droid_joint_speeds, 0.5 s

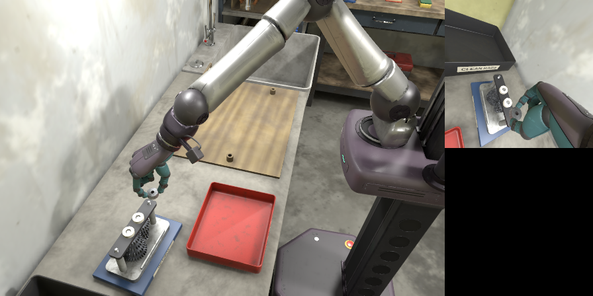R joints -4 46 36 82 -47 26 26, 617 312 1054, 0 -1 -100, 84 54 0, 12, tips 15 29 124, 15 66 125, 6 45 63, -10 42 56, -22 42 51. Torso joints 773. Base. Camera 357 810 1697, 13 -72 -68, -98 -20 1

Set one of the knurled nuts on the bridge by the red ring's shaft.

[-0.13, 0.63, 0.50, -0.88, 0.14, 0.48, -1.13, 1.00, 0.000, 0.000, 0.000, 0.000, 0.000, 0.000, 0.000, 0.000, 0.000, 0.000, 0.000, 0.000, 0.000, 0.000, 0.000, 0.000, 0.000, 0.000, 0.000]
